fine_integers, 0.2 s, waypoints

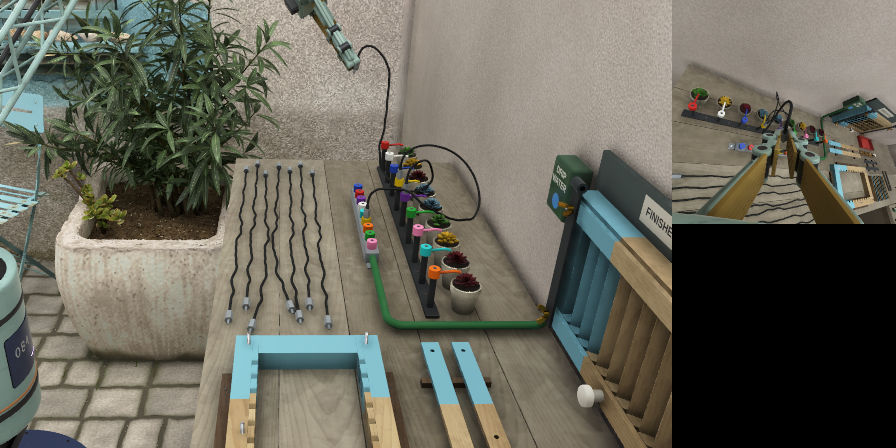R 826 467 372, 53 -47 -71, -8 -86 51, 12. Base. Camera 659 -1165 756, 9 89 -45, 100 -7 5
82623,46676,37250,24928,1033,7454,1213,0,0,0

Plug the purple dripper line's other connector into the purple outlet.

79910,44260,33264,23001,1964,8327,33,13,-7,-1
